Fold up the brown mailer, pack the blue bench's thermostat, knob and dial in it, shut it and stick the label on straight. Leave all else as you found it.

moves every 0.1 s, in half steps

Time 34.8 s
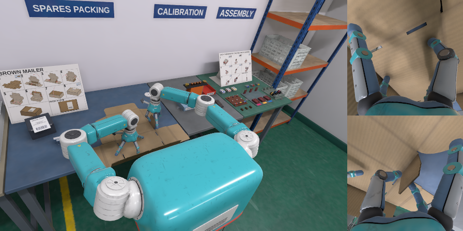C538 R494702490498600493594505532022t500482622i595500609m500517622r403500608e560644463 L466715440501600499424501565115t500564622i594500610m500436623r406500610e422652384

Ri501500500 Lr499500499
hold
Li502500498
hold
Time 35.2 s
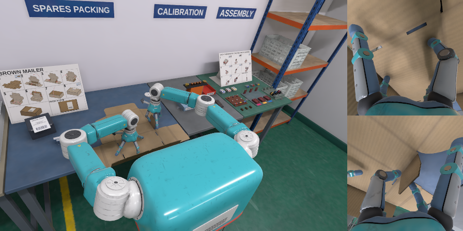C538 R494702490498600493594504533026t500480623i596500608m500520623r405500609e560644463 L466715440501600499424502565115t500564622i593500611m500436623r407500611e422652384

hold
hold
R499500502
hold
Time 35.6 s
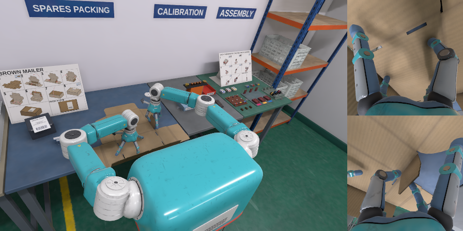C538 R494702490498600493594504533026t500480623i596500609m500520623r405500609e560644463 L466715440501600499424502565115t500564622i592500612m500436623r407500611e422652384

hold
hold
R498498508t500505500m500494500r499500499 L502520496498500499500
R498498512500498500500 L502524496500500500500
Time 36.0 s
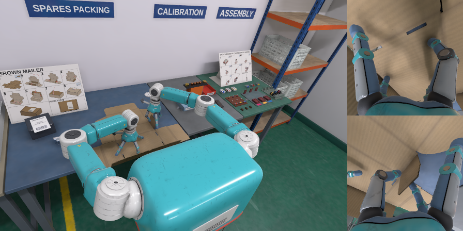C538 R494702491498600493594504533025t500481623i596500609m500519623r405500609e559644462 L466715440501600499424502565115t500564622i592500612m500436623r407500611e422652384

R498498508t500505500
Rt500505500m500494500
Rt500505500m500494500
Rt500505500m500494500
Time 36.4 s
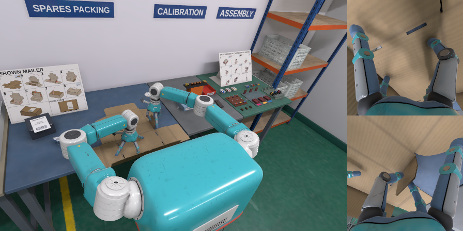C538 R494702492498600493594505533012t500487623i596500609m500512624r405500610e558644462 L466715440501600499424501565115t500564622i592500612m500436623r407500611e421652384

Rt500505500m500494499
Rt500505500m500494499
Rt500505500m500494500
Rt500505500m500495500
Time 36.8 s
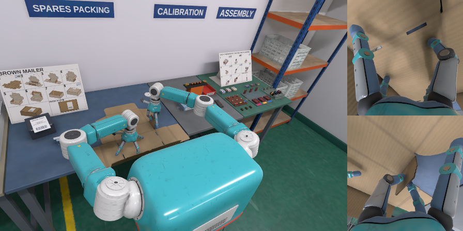C538 R494702492498600493594504533001t500493624i596500609m500507624r405500610e558644462 L466715440501600499424501565115t500564622i592500612m500436623r407500611e421652384

Rt500504497m500494496
Rt500510493i498500502m500484489r501500501
Rt500516488i495500504m500476481r504500503
R500498500502502501500t500517488i493500505m500475481r506500505
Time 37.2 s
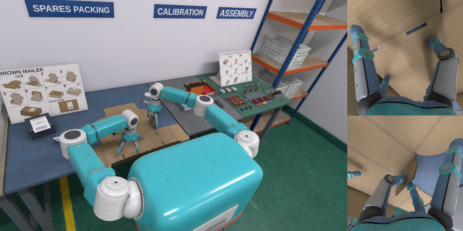C538 R494702492498600493594504533000t500494623i594500610m500505623r406500611e558644462 L466715440501600499424501565115t500564622i592500612m500436623r407500611e421652384

R500492491513506505500i494500505r506500505
R502486480526510510500i495500504r505500504 L502524496
R504484472533514515500i494500504r505500503
R508486465539516521500r504500503 L502524496500498500500
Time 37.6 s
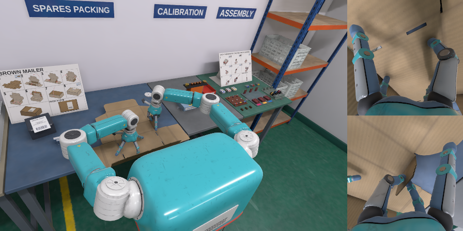C538 R494701489491599511596506527000t500494623i588500616m500505623r413500616e569642466 L466715440501600499424501566115t500564622i592500612m500435623r407500611e421652384

R509484459542518523500 L501524498
R510488453549518527500i496500503r504500502 L499524497497496501500
R511498447554518534500i495500503r501500501 L496524498
R509504446535528535500 L495524497496494498500
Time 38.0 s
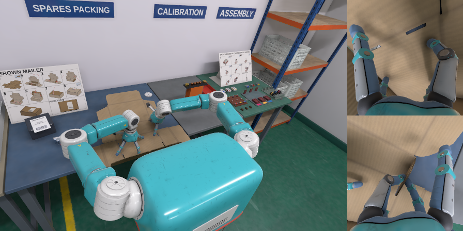C538 R497700481476584548597517518000t500493623i583500619m500505623r417500619e579641469 L467715440500600500424500565117t500562623i592500612m500432622r407500611e422652384

R504508450504544534500t500518488i499500500r502500501 L495524497
R500516459484546525500i500500499r501500500 L496524500496494498500
R499522465475536512500i499500500m500476482
R497532469473528504500i497500501m500475481r502500501
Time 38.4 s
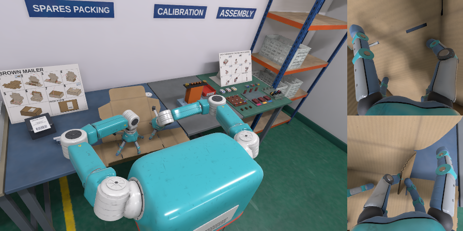C538 R499701474477581554593534488002t500490624i580500620m500506623r418500619e577646469 L467715440500600500423500564118t500562623i592500612m500431622r407500611e422652384

R496540473474524502500t500521486i496500502r504500502
R497544480479518500500
R499544493487510500500
R499538502r503500501
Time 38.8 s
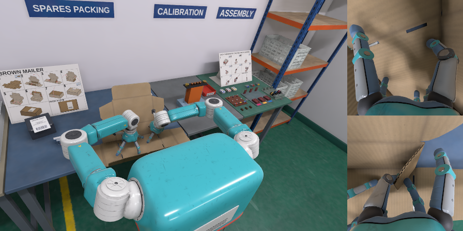C538 R498706469484587546591531473000t500490624i576500622m500504621r421500621e574650467 L467715440500600500423500564118t500562623i592500612m500431622r407500611e422652384

R502526508m500478484r503500501
hold
R505516512497502501500m500480486r502500501
hold
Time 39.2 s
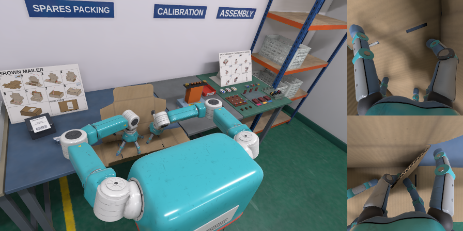C538 R498707468483588545591532472000t500490624i576500622m500503621r424500622e574651467 L467715440500600500423500564118t500562623i592500612m500431622r407500611e422652384

R501508510499504502500t500528479m500471475r500500501 L496516498495498497500
R497496505502504505500t500530477m500469472 L500506500491500495500
R495496504500502513500t500530476m500469471 L499502502491500495500t500501501m500504501
R500502504494500519500m500468470r499500499 L499502502
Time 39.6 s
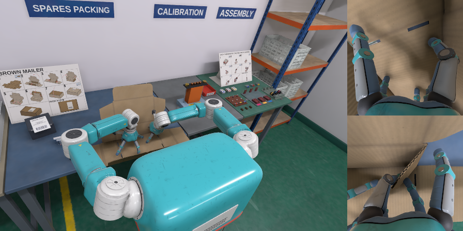C538 R497707469480587546589535471000t500491624i576500622m500504621r424500622e575652467 L466715441501600497423503563117t500566622i592500612m500436623r407500611e422652385

R504508505490500522500m500467469r497500498 L500502500
R505512507489500524500r498500498 L499502502t500498501i502500498m500499500r497500497
R506516510488500523500r500500499 L499504502t500497501
R507518513488500523500 L499504502496500498500t500496501
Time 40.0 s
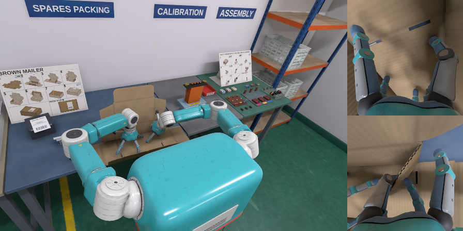C538 R498708469469586540585544470000t500491624i576500622m500504622r422500621e583655468 L466714441502600497423503563118t500567623i592500612m500436623r407500611e423652385

R506518510491502516500r502500501 Li502500498r497500497
R505518507496502507500 Lt500495501i502500498
R503516504499502502500
R504518505501502498500 Li503500497
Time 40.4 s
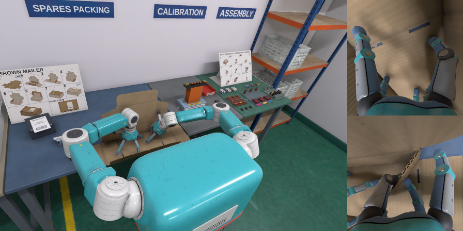C538 R498710470463585537581549468000t500491624i576500622m500503622r424500622e587657468 L466714442502600497423503564118t500566623i590500614m500435623r407500611e423652385

R504520505 Lt500495502
hold
hold
R503520504 L500480496t500496502m500499500
